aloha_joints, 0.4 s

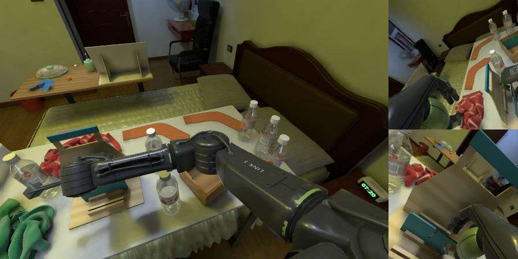R joints 71 -8 -87 82 26 -89 86, 488 158 935, 12 1 -99, 99 3 12, 23, tips 15 28 125, 24 66 125, 7 66 125, -10 40 66, -21 39 60. L joints 100 55 -69 65 110 -84 -37, 563 342 1218, 9 -9 -99, -62 78 -13, 23, tips 15 -28 124, 24 -65 126, 6 -66 126, -10 -41 66, -22 -39 59. Torso joints 458. Base. Camera 102 -25 1433, 69 -25 -68, -34 -94 0
[1.754, 0.956, -1.197, 1.127, 1.921, -1.473, -0.641, 0.24, 0.015, -0.028, 0.124, 0.024, -0.065, 0.126, 0.006, -0.066, 0.126, -0.010, -0.041, 0.066, -0.022, -0.039, 0.059, 1.230, -0.134, -1.525, 1.430, 0.459, -1.557, 1.506, 0.24, 0.015, 0.028, 0.125, 0.024, 0.066, 0.125, 0.007, 0.066, 0.125, -0.010, 0.040, 0.066, -0.021, 0.039, 0.060, 0.458, 0.000, 0.000, 0.000]

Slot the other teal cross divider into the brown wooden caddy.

[1.753, 0.956, -1.197, 1.127, 1.921, -1.473, -0.641, 0.24, 0.015, -0.028, 0.124, 0.024, -0.065, 0.126, 0.006, -0.066, 0.125, -0.010, -0.041, 0.065, -0.021, -0.039, 0.059, 1.220, -0.150, -1.528, 1.377, 0.448, -1.522, 1.499, 0.09, 0.015, 0.036, 0.125, 0.024, 0.059, 0.125, 0.007, 0.057, 0.126, -0.010, 0.040, 0.067, -0.021, 0.039, 0.060, 0.458, 0.000, 0.000, 0.000]
